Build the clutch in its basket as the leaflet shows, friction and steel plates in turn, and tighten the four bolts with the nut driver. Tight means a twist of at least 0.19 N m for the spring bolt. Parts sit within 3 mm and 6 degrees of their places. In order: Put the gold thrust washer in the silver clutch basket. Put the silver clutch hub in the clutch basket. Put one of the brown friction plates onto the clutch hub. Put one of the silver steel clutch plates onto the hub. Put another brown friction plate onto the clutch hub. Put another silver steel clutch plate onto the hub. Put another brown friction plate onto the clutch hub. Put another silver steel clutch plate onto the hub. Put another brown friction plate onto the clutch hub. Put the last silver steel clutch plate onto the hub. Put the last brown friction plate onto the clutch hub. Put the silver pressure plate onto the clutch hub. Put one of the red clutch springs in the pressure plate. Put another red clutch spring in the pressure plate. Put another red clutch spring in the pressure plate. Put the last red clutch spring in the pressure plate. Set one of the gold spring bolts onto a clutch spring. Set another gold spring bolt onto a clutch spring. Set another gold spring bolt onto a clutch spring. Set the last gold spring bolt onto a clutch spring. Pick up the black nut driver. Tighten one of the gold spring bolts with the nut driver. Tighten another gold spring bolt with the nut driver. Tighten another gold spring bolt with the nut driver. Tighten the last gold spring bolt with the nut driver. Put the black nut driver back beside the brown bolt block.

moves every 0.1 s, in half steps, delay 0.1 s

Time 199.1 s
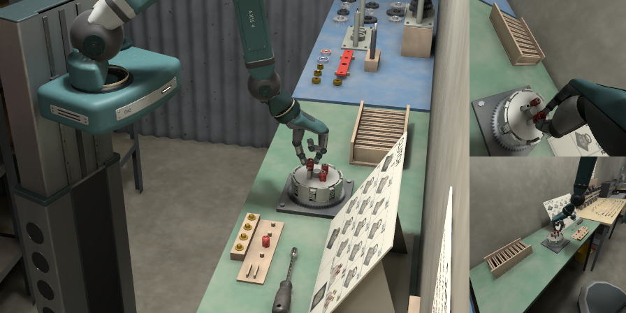C531 R536734640501600492599500515005t515532624i515560626m506544567e484596635

R499508496
R498514494
R499518496
R499520498
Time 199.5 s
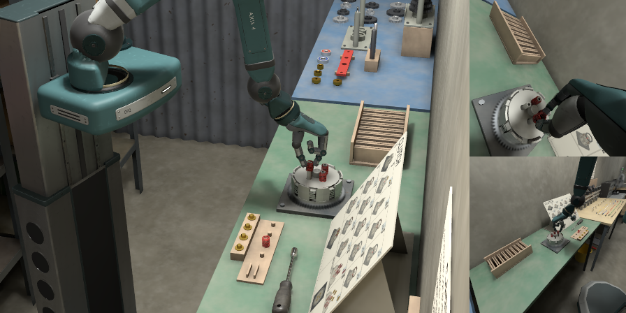C531 R536735639501600491599500515005t515532624i515560626m506544567e485597635

R500522500
R498518501
R498510501
hold
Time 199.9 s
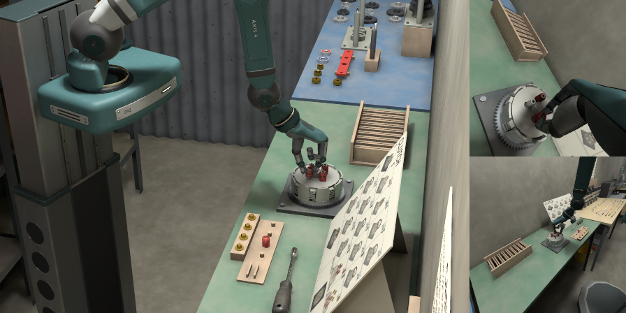C531 R536739639501600491599500515005t515532624i515560626m506544567e488601635

hold
Rt500503499i501496499m500500501
Rt500501500i500499500
Rt500499500i500501500m500500499
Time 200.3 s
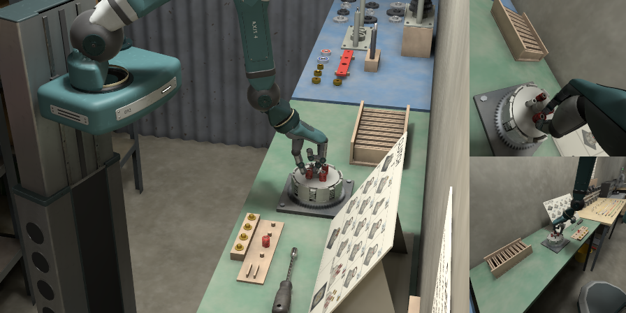C531 R536740639501600491599500515005t515532624i516560626m506544567e488601635

Rt500497500i499503500m500500499
Rt500495500i499505500
Rt500494500i500507500m500499503
Rt500497500i500505500m500498504
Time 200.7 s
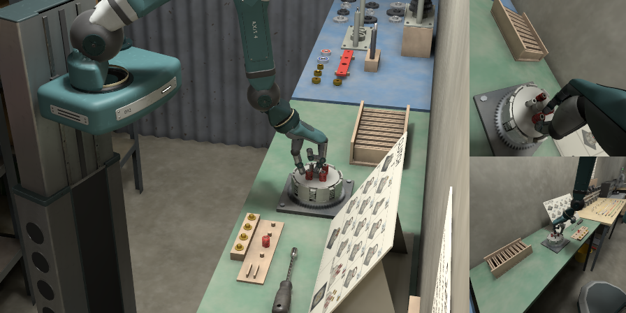C531 R536740639501600491599500515011t515528625i515564626m507544567e488601635

Rm500499504
Rm500499503
Rm500500502
Ri500501499m500500502
hold
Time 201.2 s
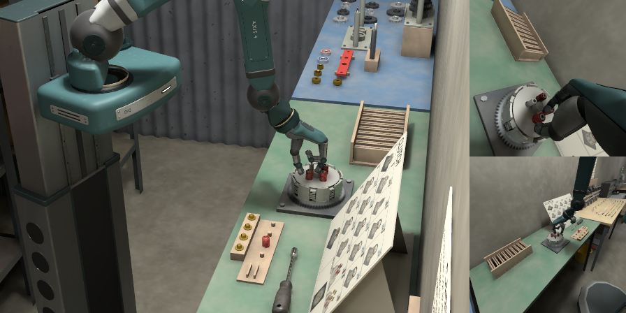C531 R536740639501600491599500515014t515526624i515567625m507542572e488601635

R502496499m500501502
R500484500i499501500
R499470498500502500500
R493468490
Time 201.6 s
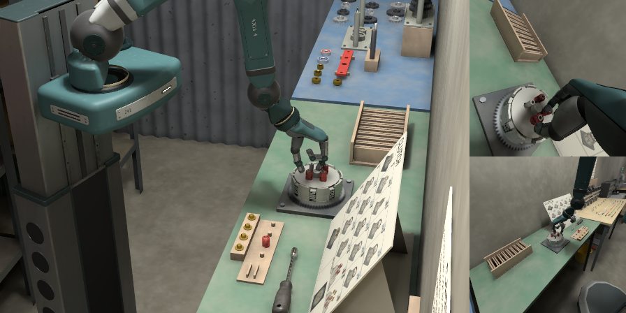C531 R536737639501600491599500515014t515526624i515568625m507543574e486598635

R488476479500504500500i500499501
R480494468500508500500
R473510456500512500500i500499500
R461522438500516500500
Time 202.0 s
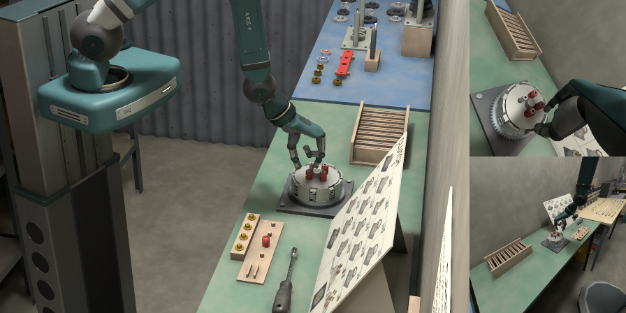C531 R532735633501600491600500509014t515526624i515568626m507543574e484596631

R452528420500522500500
R444534408500526500500
R440538401500528500500
R437538397498530501500
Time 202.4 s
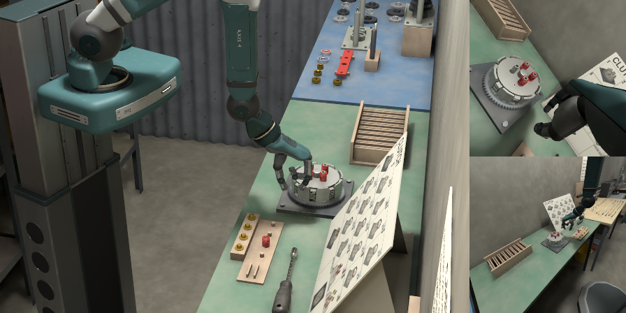C531 R523740618500600492600500494014t515526624i515567625m507543574e486599623

R440536399498530501500
R445534410498528501500
R453528422500524500500
R465520442498518501500
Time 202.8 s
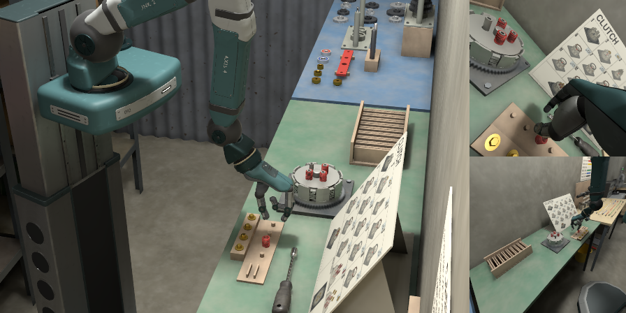C531 R512748599498600492597500474014t515526624i515567625m507543574e487606608

R476512459498512501500
R488506479
R495502491
hold
